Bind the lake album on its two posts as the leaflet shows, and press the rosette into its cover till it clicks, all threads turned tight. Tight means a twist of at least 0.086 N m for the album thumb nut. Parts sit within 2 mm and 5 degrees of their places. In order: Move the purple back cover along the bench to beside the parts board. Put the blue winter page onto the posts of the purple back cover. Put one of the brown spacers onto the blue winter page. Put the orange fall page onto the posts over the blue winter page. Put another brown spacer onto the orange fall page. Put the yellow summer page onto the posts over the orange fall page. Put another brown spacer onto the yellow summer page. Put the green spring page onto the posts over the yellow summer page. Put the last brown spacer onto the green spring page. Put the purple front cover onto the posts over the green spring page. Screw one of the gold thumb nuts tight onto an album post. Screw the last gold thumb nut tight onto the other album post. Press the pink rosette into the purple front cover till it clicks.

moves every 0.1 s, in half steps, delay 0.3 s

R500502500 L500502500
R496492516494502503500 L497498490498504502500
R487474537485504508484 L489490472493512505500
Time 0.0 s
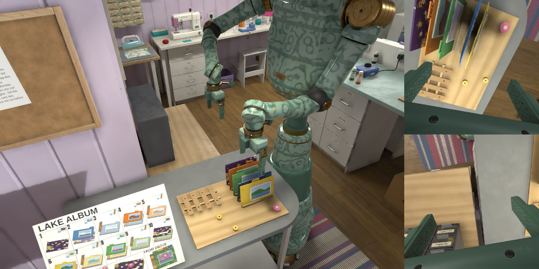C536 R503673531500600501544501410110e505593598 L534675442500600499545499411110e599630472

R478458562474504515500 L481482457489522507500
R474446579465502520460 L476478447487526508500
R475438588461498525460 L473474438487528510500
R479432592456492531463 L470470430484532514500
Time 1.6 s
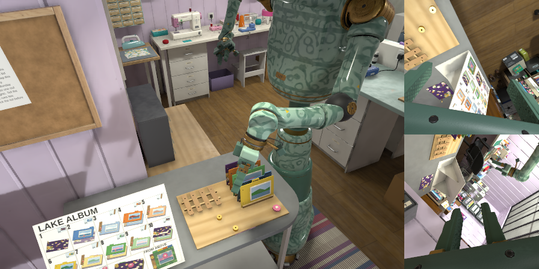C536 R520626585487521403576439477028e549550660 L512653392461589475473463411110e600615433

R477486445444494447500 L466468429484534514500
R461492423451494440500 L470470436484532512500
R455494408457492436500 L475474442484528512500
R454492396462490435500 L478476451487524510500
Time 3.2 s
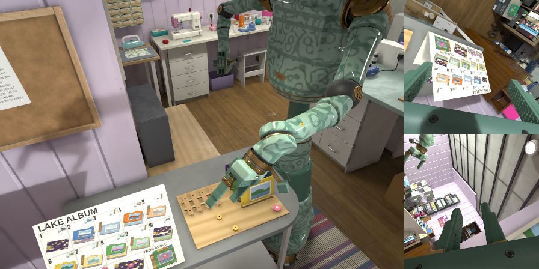C536 R511618557482457411505410543028e527580643 L500640366437575480447439441110e591598421

hold
R497502490497498494500 L517498506499506496500
R494498471492494483497e484508484 L545490514497516490494
R490494454489492472500 L574482519496526481500
R487492442486490466500 L596476526495532477495
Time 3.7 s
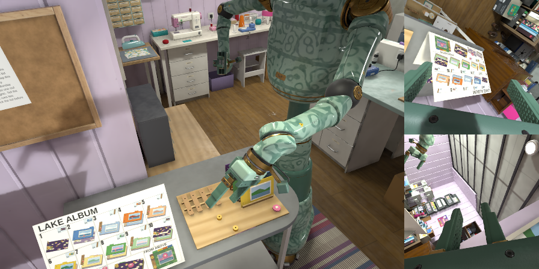C536 R511618557482457411505410543028e526581643 L500640366437575480446440441110e593599421

R488490434485488462500 L607472529495536473500
R489488428483488458500 L615472532495540471496
R491486426483486456500 L617470533495542471500
R495486427483484456500 L619470531495540471496
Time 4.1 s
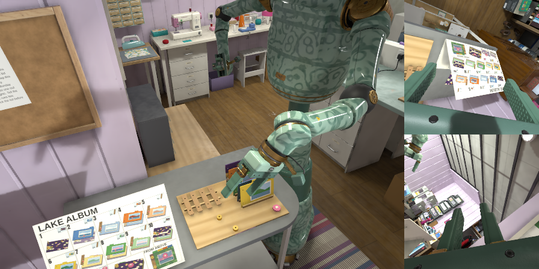C536 R509617547478454414483415550025e522586637 L516636371445583488429446455099e608602416

R499486427483482456500 L621468531495540471500
R503486428485482456500 L621468531496542469496
R503484428485482456500e479518455 L621468531494542469500
R503484428485482456500e480516453 L621468529494540469495
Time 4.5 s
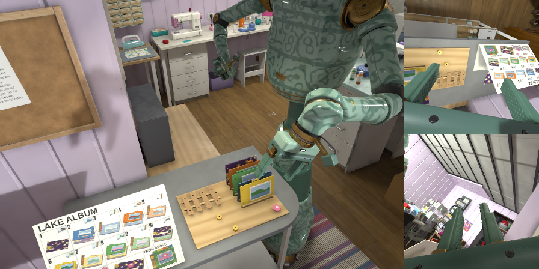C536 R507614533472451417455430556025e519590630 L538629377459591497412459477091e622599411

R503484430485482458500 L619468529495540471500
R504486436487484460500 L616468526497538471500
R505488446490486467500 L602474523497532473500e567414496
R503490456491488473500 L582478520498526480500e548422500
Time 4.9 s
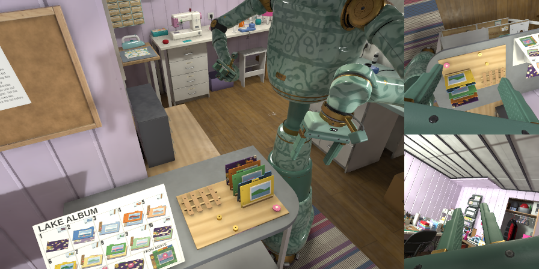C536 R508610515467452419426460554025e514597617 L566621384481598500402481510082e645582405

R500496468493492479500 L557484515500520486500e534456504
R500500484497496490500 L529492508499510492497
L510498503500504496497
R500502502
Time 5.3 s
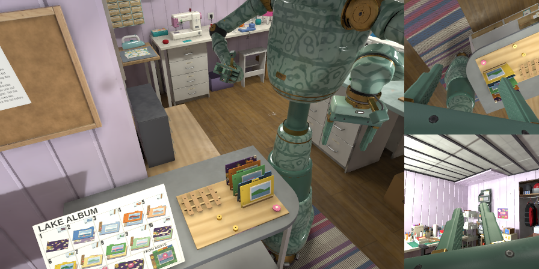C536 R509607504464454419414482548025e513600610 L585615389497600500405497532082e657568405

hold
hold
hold
hold
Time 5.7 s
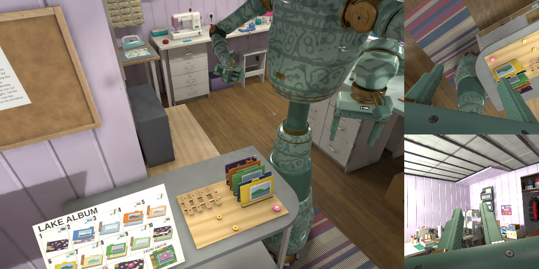C536 R509607503464454419413485547025e513600610 L587615390500600500406500535079e657568406

hold
R502502502 L500500502
hold
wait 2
R500504502 L502504500
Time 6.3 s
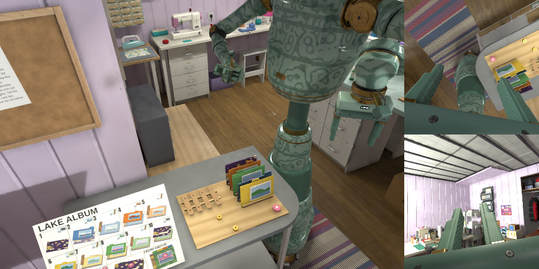C536 R509607503464455419413485547025e513600610 L587614390500600500406500535079e657568405

R500510502e503510504 L502508500e500500500
R500516500e509524509 L500516500e500502498
R500524500e513534510 L500524502e500510498
R500530502e513540510 L500530500e500520498
R500538502e511546509 L500538500e500530500
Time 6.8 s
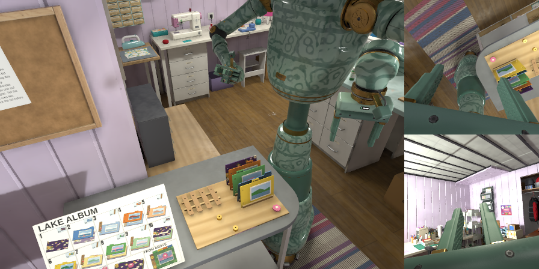C536 R509608503464455419413485547025e514602611 L587616390500600500406500535079e657568405

R500544500e511552507 L500544500e500536500
R500550500e511554505 L500550500e500540500
R500554500e512556503 L500554500e500544500
R500550500e510554503 L500552500e500544500
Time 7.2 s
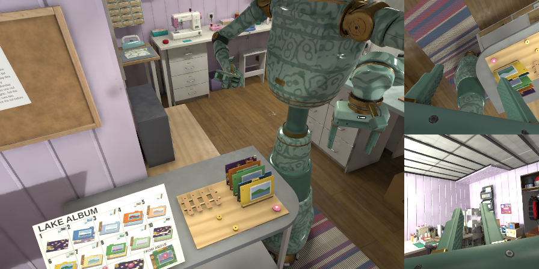C536 R509616503464455419413485547025e517612613 L587624390500600500406500535079e658575405

R500546500e507548505 L500544502e500542500
R502544502e505546505 L500542502e500540500
R502542502e505546505 L500542500e500542500
R500544500e505548505 L500546500e498544500
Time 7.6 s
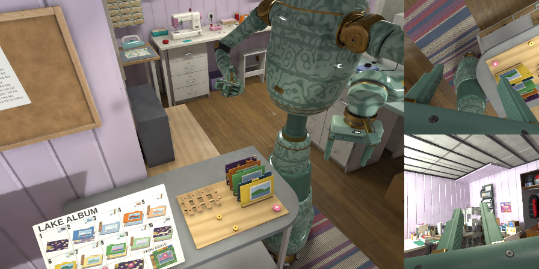C536 R509626503464455419413485547025e519624614 L587634390500600500406500535079e657585405

R500544500e504546502 L500544500e498544500
R500544500e504546502 L500544500e498542500
R500542502e503544504 L500542500e498542500
R500542502e503544504 L500542500e498544500
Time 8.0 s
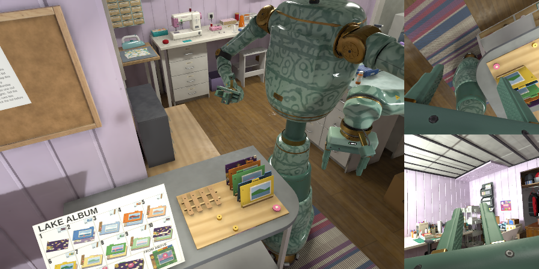C536 R509635503464455419413485547025e520634614 L587643390500600500406500535079e657594405

R500542500e502544502 L500540500e498542500
R500546500e504546502 L500544502e498544500
R500544500e504546502 L500544500e498544500
R500542500e502546502 L502544500e498546500
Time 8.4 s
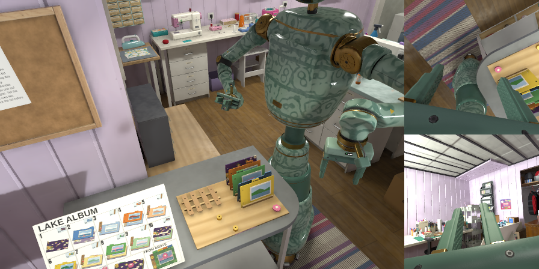C536 R509644503464455419413485547025e521644615 L587652390500600500406500535079e657604405

R502544500e502546502 L502546500e498548500
R502546502e503546504 L500546502e498546500
R500542502e503544504 L500542500e496544500
R498540500e502544502 L500540500e496544500
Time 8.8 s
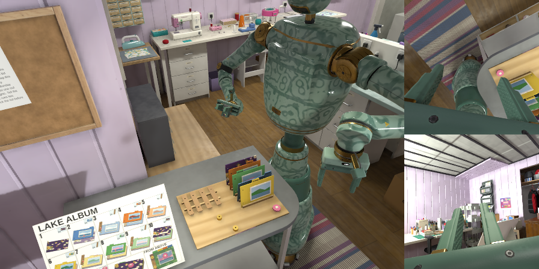C536 R509653503464454419413485547025e522654615 L587661390500600500406500535079e657615406

R500544500e502546502 L500542500e496544500
R500544500e502546502 L500542500e496546500
R500544500e502544502 L500544502e498546500
R500542500e502544502 L500542502e496544500
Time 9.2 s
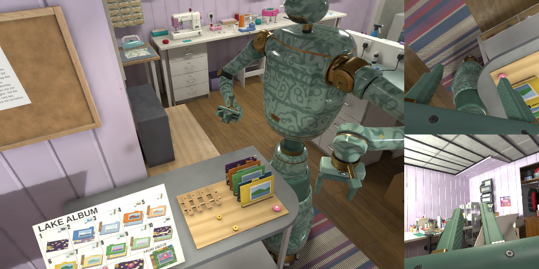C536 R509662503464455419413485547025e523664616 L587670390500600500406500535079e657625406

R500540500e501544504 L500540500e496542500
R500544502e501544504 L500544500e496544500
R500544502e501544504 L500544500e498546500
R500542500e502546502 L500542500e498546500
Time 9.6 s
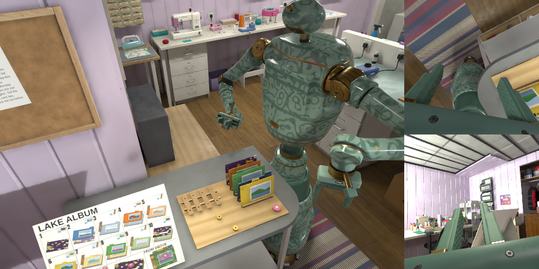C536 R508671503464454419413485547025e523674616 L587678390500600500406500535079e657635406

R502544500e502546502 L500542500e498546500
R502544500e502546502 L502544500e498546500
R500542500e503546504 L502542500e498544500
R500540500e503546504 L500540500e496544500
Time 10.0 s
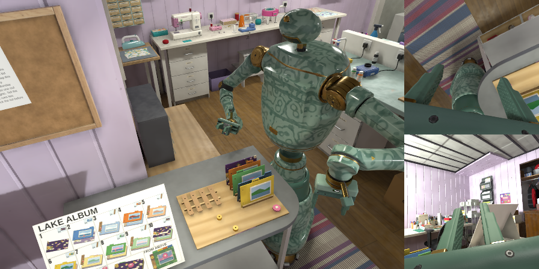C536 R509680503464455419413485547025e524684616 L587687390500600500406500535079e656645406

R500536502e503546504 L500538502e496542498
R502530502e501542506 L500530502e496536498
R502522500e503532504 L502522500e498526498
R500512500e506518503 L502514500e500512498
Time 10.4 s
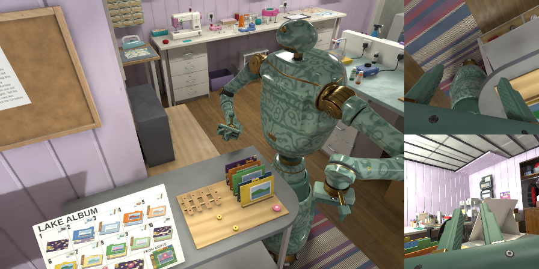C536 R509688503464454419413485547025e524694617 L587695390500600500406500535079e656655406

Re506508503 L502506500
hold
hold
hold
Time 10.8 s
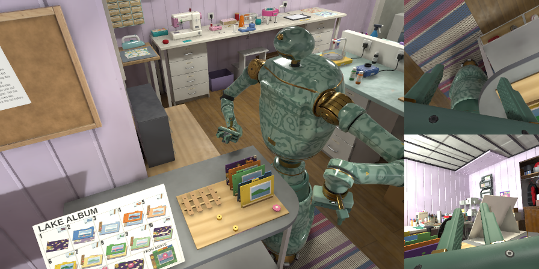C536 R509690503464454419413485547025e525698618 L587698390500600500406500535079e656659406

B500500497
B500500490
B499499480
B498499470
L500502502 B498499459
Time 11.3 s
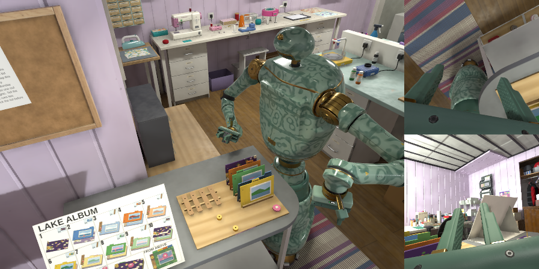C536 R508690504463454419413485548025e526699618 L586698390500600500406500535079e656659406

B498499450
B497499443
B497498436
B496498429
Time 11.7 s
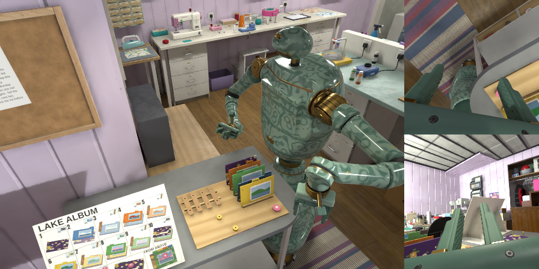C536 R506690516454454424420485558025e537699628 L569698394500600500411500547079e640659401

B496498424
B496498421
B496498419
B496498419
